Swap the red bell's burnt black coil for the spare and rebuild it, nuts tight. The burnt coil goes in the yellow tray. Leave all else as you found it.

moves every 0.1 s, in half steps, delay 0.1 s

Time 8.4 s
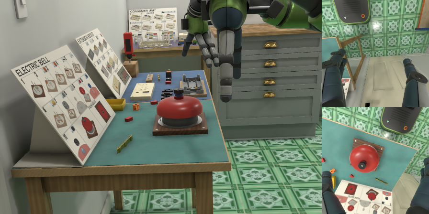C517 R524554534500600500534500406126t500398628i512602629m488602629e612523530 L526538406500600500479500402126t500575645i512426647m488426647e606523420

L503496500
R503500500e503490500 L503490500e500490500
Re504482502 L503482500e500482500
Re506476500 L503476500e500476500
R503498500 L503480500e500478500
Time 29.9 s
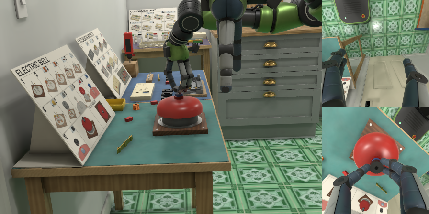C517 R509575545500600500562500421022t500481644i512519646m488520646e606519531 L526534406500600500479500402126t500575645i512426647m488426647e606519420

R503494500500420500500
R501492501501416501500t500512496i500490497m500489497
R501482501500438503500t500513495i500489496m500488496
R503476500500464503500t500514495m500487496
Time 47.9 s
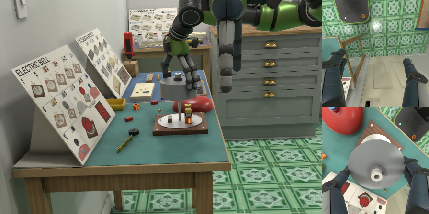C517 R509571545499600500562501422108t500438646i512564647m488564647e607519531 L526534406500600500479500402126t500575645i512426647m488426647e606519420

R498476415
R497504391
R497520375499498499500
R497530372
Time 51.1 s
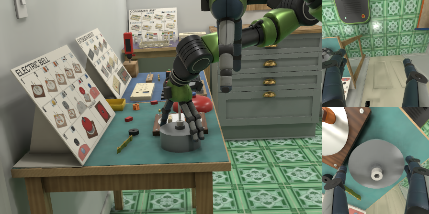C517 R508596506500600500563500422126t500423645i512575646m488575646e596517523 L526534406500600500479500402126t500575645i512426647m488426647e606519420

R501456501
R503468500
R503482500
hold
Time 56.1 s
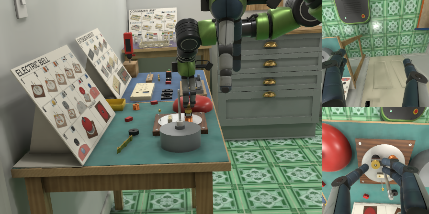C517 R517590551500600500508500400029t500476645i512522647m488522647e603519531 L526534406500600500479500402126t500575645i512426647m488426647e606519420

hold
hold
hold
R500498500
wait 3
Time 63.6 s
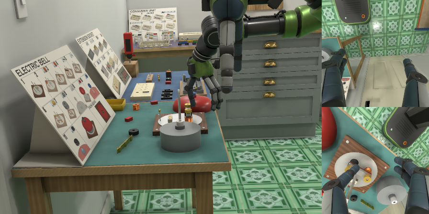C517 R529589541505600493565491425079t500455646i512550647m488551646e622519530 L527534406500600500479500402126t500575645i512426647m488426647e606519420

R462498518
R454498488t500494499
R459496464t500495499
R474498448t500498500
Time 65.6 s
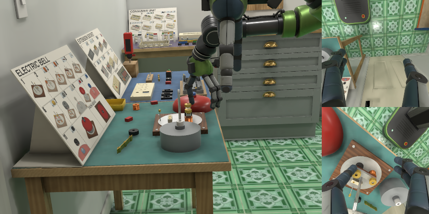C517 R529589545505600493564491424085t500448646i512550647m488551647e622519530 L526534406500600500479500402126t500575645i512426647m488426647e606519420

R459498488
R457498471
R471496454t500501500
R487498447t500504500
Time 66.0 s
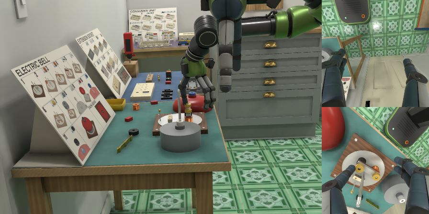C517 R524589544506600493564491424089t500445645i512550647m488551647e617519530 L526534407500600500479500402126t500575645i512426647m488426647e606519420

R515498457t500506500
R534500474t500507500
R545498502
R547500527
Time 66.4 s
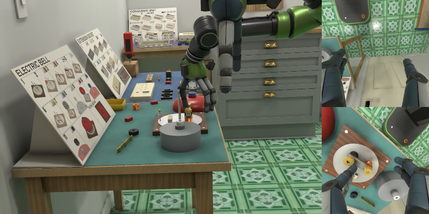C517 R524589537505600493565491424084t500450645i512550647m488551646e617519531 L526534406500600500479500402126t500575645i512426647m488426647e606519420

R535500547
R516500553t500497500
R491500544t500495500
R471498527t500492500
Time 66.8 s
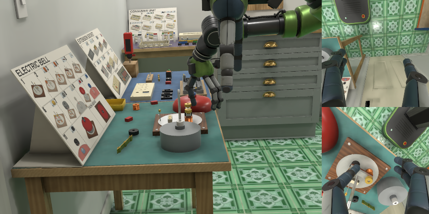C517 R529589542506600493565491424078t500456645i512550647m488551647e622519530 L527534406500600500479500402126t500575645i512426647m488426647e606519420

R458498498t500494500
R456498473t500494500
R465498453t500496500
R485498446
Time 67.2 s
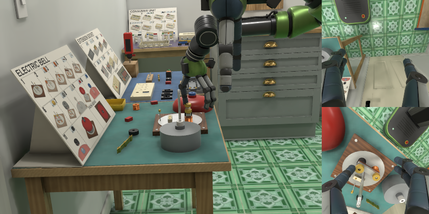C517 R523589544505600493564491424090t500444645i512550647m488551647e617519531 L526534407500600499479499402126t500575645i512426647m488426647e606519420

R513498455t500504501
R534498474t500505501
R545498505t500505500
R546498529
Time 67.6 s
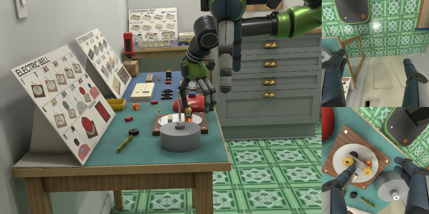C517 R523589537505600493565491424088t500446646i512550647m488551646e617519531 L526535406500600500479500402126t500575645i512426647m488426647e606519420

R536500548t500502500
R515500554
R488500543t500495500
R469500526t500495500
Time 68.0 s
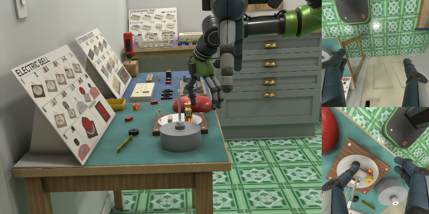C517 R529589543505600493565491424082t500451646i512550647m488551646e623519530 L527534406500600500479500402126t500575645i512426647m488426647e606519420

R458500495
R457498471
R471498454
R489498447
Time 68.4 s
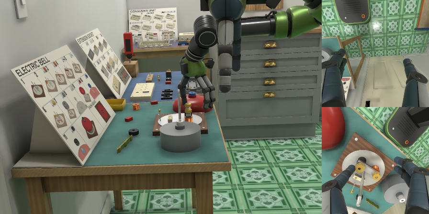C517 R522589543505600493564491424089t500445645i512550647m488551647e617519530 L526534407500600500479500402126t500575645i512426647m488426647e606519420

R516498458t500504500
R533498477t500505500
R544498503
R544500530t500501500
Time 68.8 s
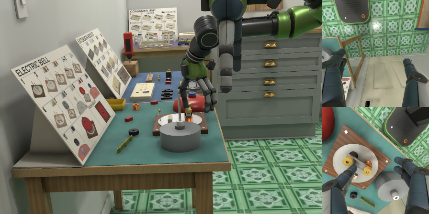C517 R524589537505600493565491424085t500449646i512550647m488551646e617519531 L526534406500600500479500402126t500575645i512426647m488426647e606519420

R532500547
R515500552t500496500
R504500540t500493500
R498500524t500493499
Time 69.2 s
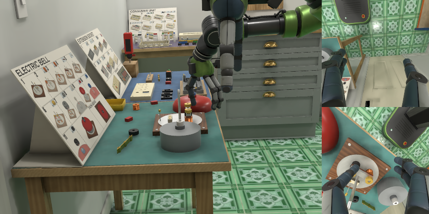C517 R529589542506600493565491424080t500453646i512550647m488551646e623519530 L527534406500600500479500402126t500575645i512426647m488426647e606519420

hold
Rt500500499
Rt500501500
hold
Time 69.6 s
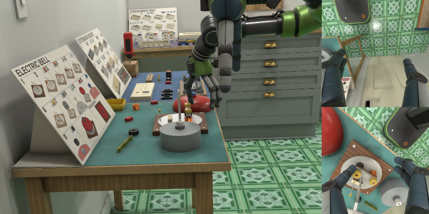C517 R528589545505600493564491424087t500447645i512550647m488551646e622519530 L526534406500600500479500402126t500575645i512426647m488426647e606519420

Rt500501501
R501500501t500506501i500497500m500496500
R494500508501500501500t500513500i500489499m500488500
R485500519503502503500i500489500m500488500
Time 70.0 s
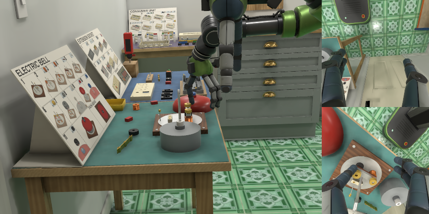C517 R528589545505600493564491424082t500450646i512549647m488549646e622519530 L526534406500600500479500402126t500575645i512426647m488426647e606519420

R477502532505504506500t500511500i500488500m500488500
R469504540508506506500t500512500i500488500m500488500
R459504535510508507500t500512500i500488500m500488500
R454504524508512506500t500512500i500488500m500488500
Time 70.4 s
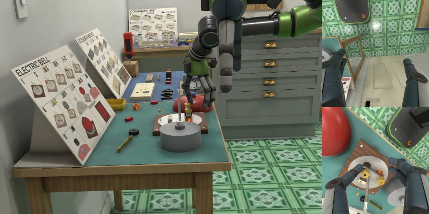C517 R525589549503600495563494423057t500463646i512537647m488537647e620519530 L526534406500600500479500402126t500575645i512426647m488426647e606519420

R456502508507514505500t500504499i500497499m500497499
R463502498504514504500t500516495i500487497m500487497
R476500495t500502500i500498500m500498500
Rt500515496i500488498m500488498
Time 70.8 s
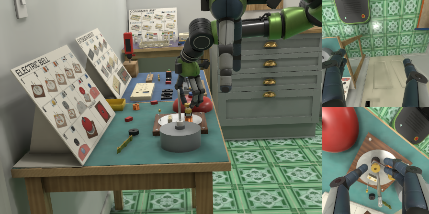C517 R517590552500600499557499418029t500478643i512524645m488524645e613519531 L526534406500600500479500402126t500575645i512426647m488426647e606519420

Rt500496503i500500502m500501502
Rt500507498i500494499m500494499
Rt500493502i500503501m500503501
hold
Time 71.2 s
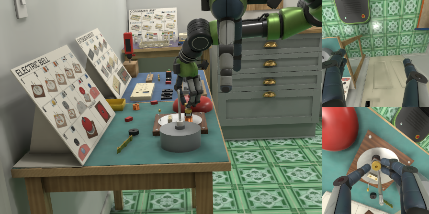C517 R516590551499600499556500417020t500482644i512519646m488520646e611519531 L526534406500600500479500402126t500575645i512426647m488426647e606519420

Rt500501502i500494501m500494501
Rt500500501i500500501m500501501
Rt500504499i500497499m500497499
Rt500505500i500495500m500495500
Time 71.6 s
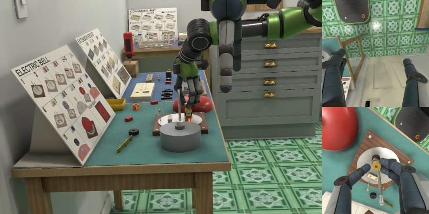C517 R516590551499600499556500417021t500480645i512518647m488518647e611519531 L526534406500600500479500402126t500575645i512426647m488426647e606519420

Rt500504500i500495500m500495500
Rt500503501
Ri500501500m500495500
Rt500502499i500498499m500498499
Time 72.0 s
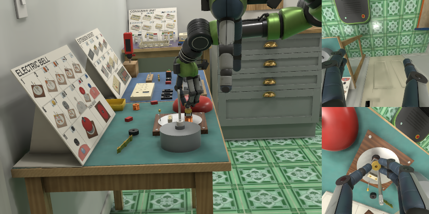C517 R516590551499600499556500417014t500484645i512515647m488515647e611519531 L526534406500600500479500402126t500575645i512426647m488426647e606519420

Rt500506497i500495498m500496498
Rt500508497i500493498m500496498
R503498500501484499500m500495498
R503496500501456499500
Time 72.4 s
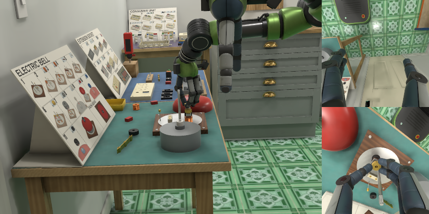C517 R516590551500600499556500417012t500485645i512515646m488514646e611519531 L526534406500600500479500402126t500575645i512426647m488426647e606519420

R503494500501430499500i500493498
R501494501500414500500
R501488501501424501500
R501480501500450503500t500508497m500494498
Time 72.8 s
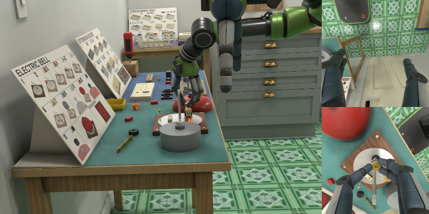C517 R516590551501600500582499443011t500485645i512514646m488514646e614519531 L526534406500600500479500402126t500575645i512426647m488426647e606519420

R501476501t500509496i500492497m500493497
R503482500
Rm500492498
Rt500508497
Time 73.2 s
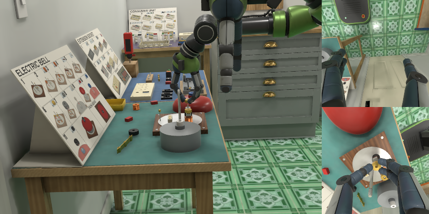C517 R516587551500600500590500457011t500486644i512514647m488514646e617519530 L526534406500600500479500402126t500575645i512426647m488426647e606519420

hold
hold
R501482499
R500460500
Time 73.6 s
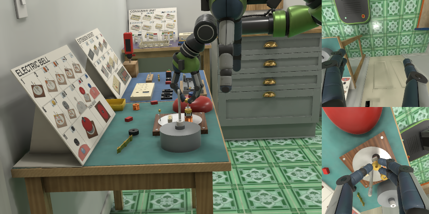C517 R516586551500600500590500457011t500486644i512514647m488514647e617519530 L526534406500600500479500402126t500575645i512426647m488426647e606519420

R497424497500504500500
R492400491500508500500
R477410478500522500500
R460438463500536500500t500509497i500491497m500492497
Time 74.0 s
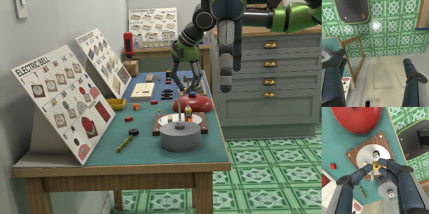C517 R515575551500600500589500455011t500486644i512514647m488514647e617519530 L526534406500600500479500402126t500575645i512426647m488426647e606519420

R448474453500546500500i500490496
R443496447500550500500m500491496
R440506447500552500500
R441510445500552500500
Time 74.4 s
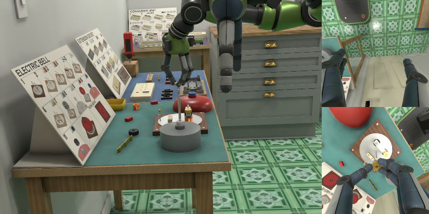C517 R509570545500600500578500437011t500486645i512514646m488513646e609519531 L526534406500600500479500402126t500575645i512426647m488426647e606519420

R441510445500552500500
R443514447500552500500t500508497i500493498m500494498
R445534450500548500500t500507498i500494498m500495498
R451562456500544500500
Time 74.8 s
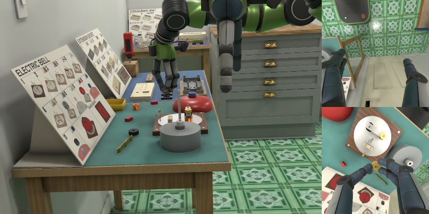C517 R498573535500600500553500415011t500486645i512514646m488513646e595517529 L526534406500600500479500402126t500575645i512426647m488426647e606519420

R467596468500530500500
R484616482t500508497m500494498
R497612494t500509496i500492497m500493497
R503594500t500510496i500491497m500492497
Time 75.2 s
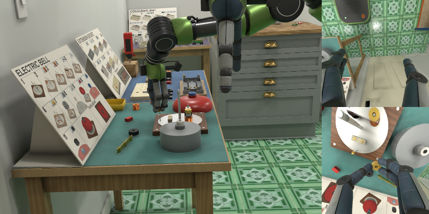C517 R492588530501600500539500408011t500485645i512514646m488513646e583514526 L526534406500600500479500402126t500575645i512426647m488426647e607519420

R503568500
R503546500
R503526500
R503512500
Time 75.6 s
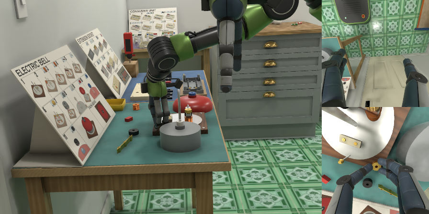C517 R492599530500600500538500408011t500486645i512514646m488513646e579512525 L526534406500600500479500402126t500575645i512426647m488426647e607519420

hold
hold
hold
Rt500505498i500495498m500496498
Rt500499500i500499500m500499500
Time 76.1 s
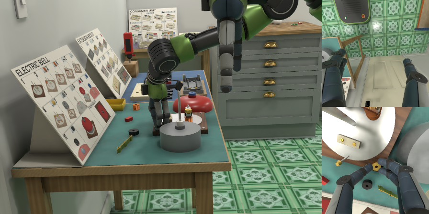C517 R492600530500600500539500408011t500486645i512514646m488513646e578512525 L526534406500600500479500402126t500575645i512426647m488426647e607519420

Rt500498500i500502500m500502500
Rt500497500i500503500m500503500
Rt500497500i500505500m500504500
Rt500493500i500508500m500508500
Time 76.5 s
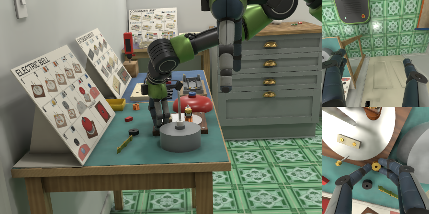C517 R492600530500600500539500408015t500483645i512515646m488515646e578512525 L526534406500600500479500402126t500575645i512426647m488426647e606519420

Rt500492500i500509500m500508500
Rt500492501i500508501m500508501
Rt500493501i500506501m500506501
Ri500505501m500503501
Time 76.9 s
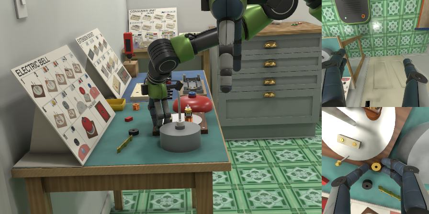C517 R492600530500600500539500408028t500477645i512522646m488522646e578512525 L526534406500600500479500402126t500575645i512426647m488426647e606519420

R503492500t500501500i500501500m500498500
R501476501t500509498i500494499m500492498
R504456499500504500500t500517495i500487497m500487496
R514436495500512500500t500520493i500484495m500485495
